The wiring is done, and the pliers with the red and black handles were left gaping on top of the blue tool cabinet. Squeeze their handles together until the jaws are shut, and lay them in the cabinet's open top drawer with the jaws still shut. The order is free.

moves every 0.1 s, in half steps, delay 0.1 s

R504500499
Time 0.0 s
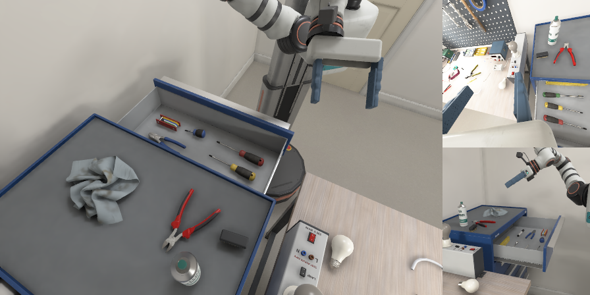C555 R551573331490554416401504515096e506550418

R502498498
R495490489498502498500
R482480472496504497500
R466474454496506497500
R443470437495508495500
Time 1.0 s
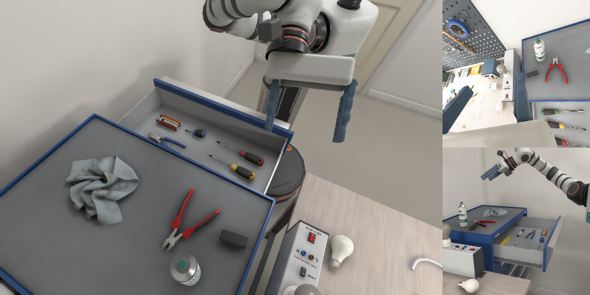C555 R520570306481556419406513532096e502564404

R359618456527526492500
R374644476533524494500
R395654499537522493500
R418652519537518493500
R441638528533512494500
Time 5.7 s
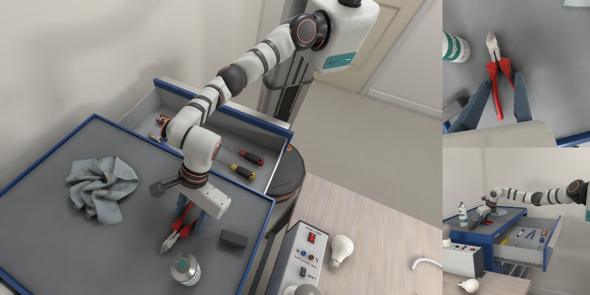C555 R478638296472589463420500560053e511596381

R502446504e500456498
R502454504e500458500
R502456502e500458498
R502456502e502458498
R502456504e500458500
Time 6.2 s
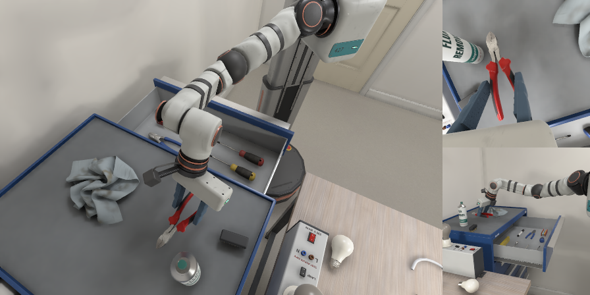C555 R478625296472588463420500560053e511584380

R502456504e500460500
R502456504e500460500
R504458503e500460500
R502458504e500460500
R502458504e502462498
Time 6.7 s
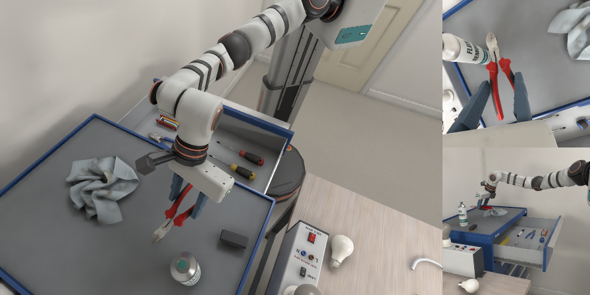C555 R479613296472588463420500560053e511573381

R502460502e502464498
R502462502e502464498
R504466503e500464500
R504474503e500466502
R502486504
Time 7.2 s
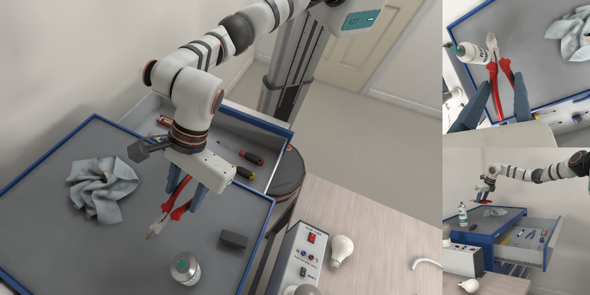C555 R479604296472588463420500560053e511563381

hold
hold
hold
hold
R512502513500506500500
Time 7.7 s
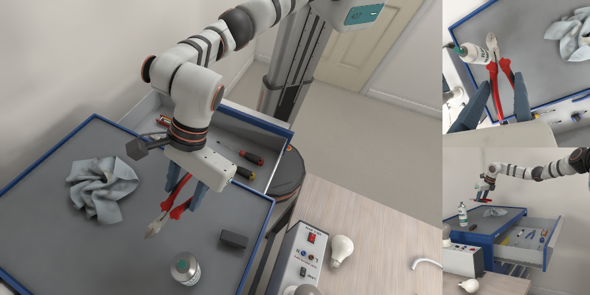C555 R478603296472589463420500560053e511563381

R521514523500512500500
R533526538500520502500
R543536551502528500500
R550544560502530500500
R555546566502532502500
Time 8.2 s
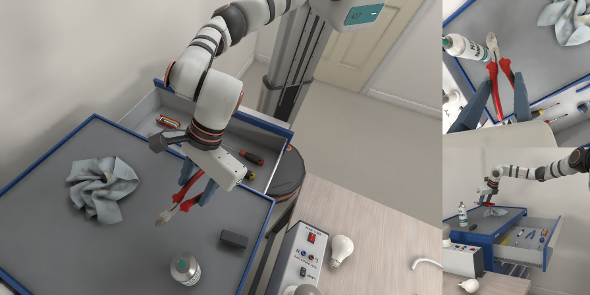C555 R486611305465588469432499574053e505562389

R556548573502532502500
R554548578500532502500
R551546580501532504500
R549544584501530506500
R542542589499528510500
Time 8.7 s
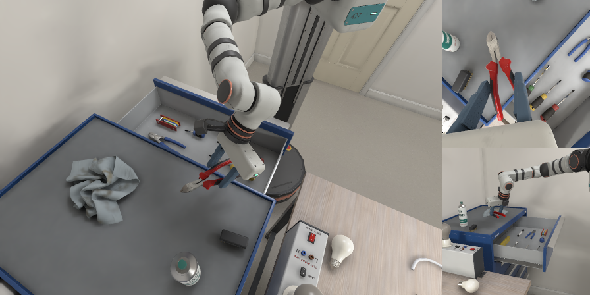C555 R499623323455587481455496589053e502558394

R536540592499524510500
R526542591499520510500
R512548591499516510500
R497556585499510508500
R483564575
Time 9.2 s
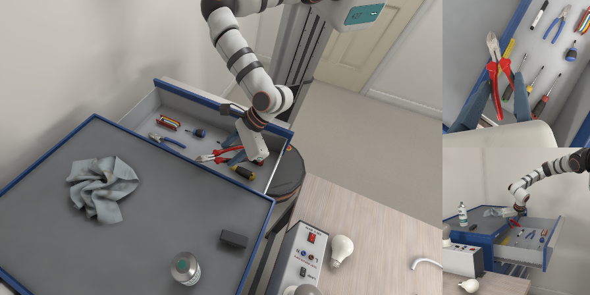C555 R507638350443582490475494597053e501557397

R470570564500496498500
R457570556499490496500
R448566551501486496500
R444562550501484494500
R440558550503482494500
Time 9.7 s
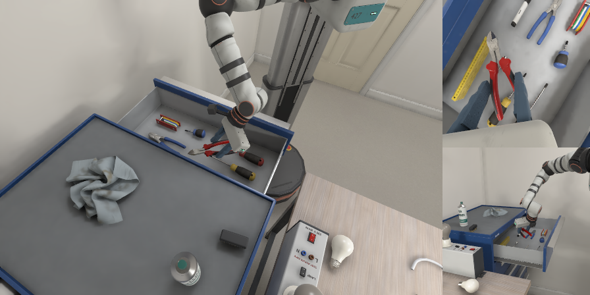C555 R495658367446583487467494594053e500555399

R436554549503480492500
R441554540501476490500
R451556528501474490500
R470550514499478492500
R490538503497484494500
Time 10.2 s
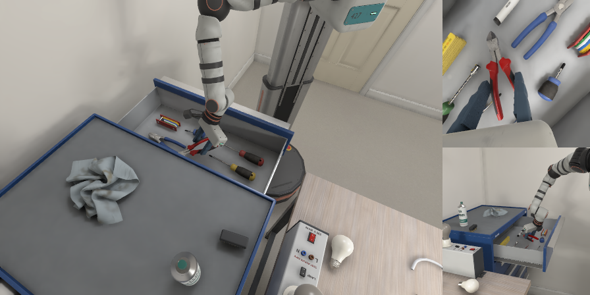C555 R479673378456587479449495586053e499561411

R501526496496490497500
R505516493496494497500
R505512495498494498500
R504510498498496498500
R504504498
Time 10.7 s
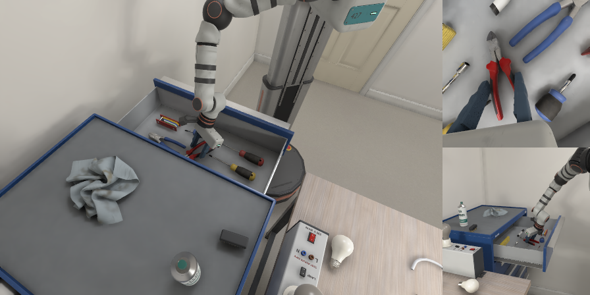C555 R478681377462588472440499580053e502572420

hold
hold
hold
hold
R502498498
hold
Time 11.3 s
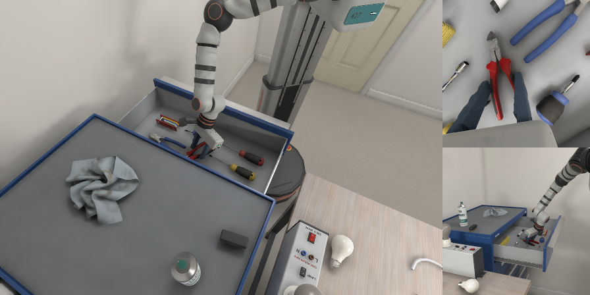C555 R478682377463588472440500580053e502572420

hold
hold
R504498499500500502510
hold
hold
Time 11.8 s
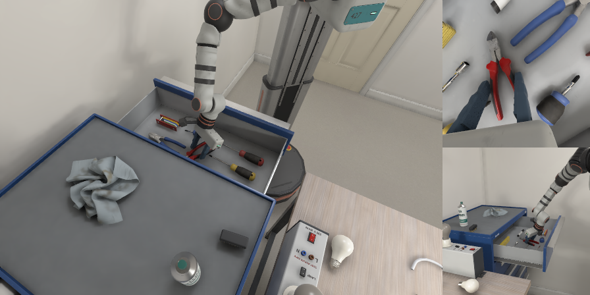C555 R478682377462588472440500580053e502572420

hold
hold
hold
R502494502
R499488506502502500500
R497478508504508501500
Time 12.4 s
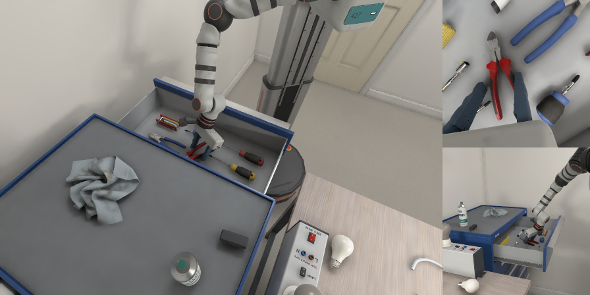C555 R477681377462588472440500580063e501570419

R501466508505512505500
R512454500503516508510
R529444490501522510500
R546442480501524510533
R560444466499524510500
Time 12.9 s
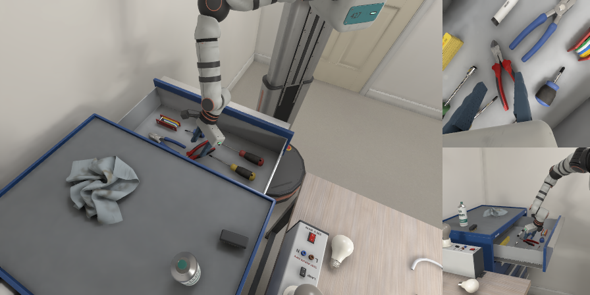C555 R480671378455587479451496587068e499560408

R565444457497522510500
R565442455497520508500
R563440454499516506500
R556436452499514506500
R548434451499512504500
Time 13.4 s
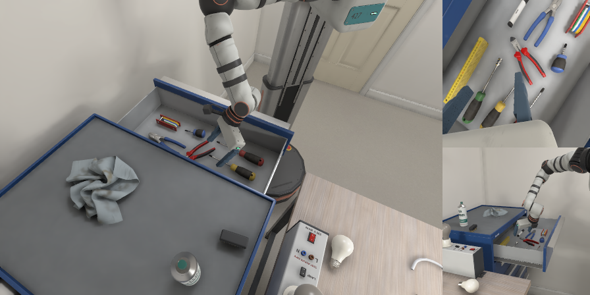C555 R498654365444582488471494595096e501554397

R540436452500508502500
R531446458500506502500
R518464469
R508480481
hold
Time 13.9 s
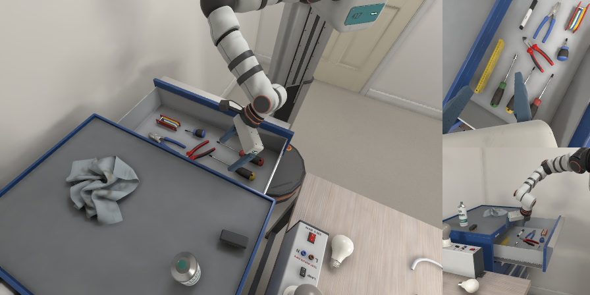C555 R506640354442581491477494597096e501554396

R504498498
hold
hold
hold
hold
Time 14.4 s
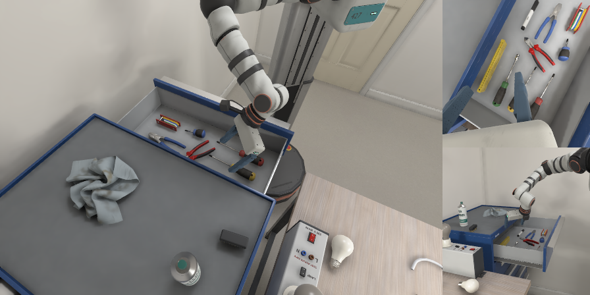C555 R506639354442581491477494597096e501555396

hold
hold
hold
hold
hold
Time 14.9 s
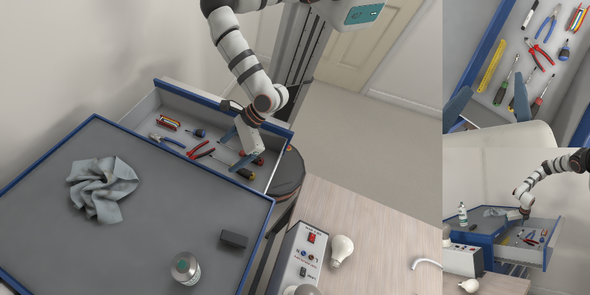C555 R506639354442581491477494597096e501555396

done
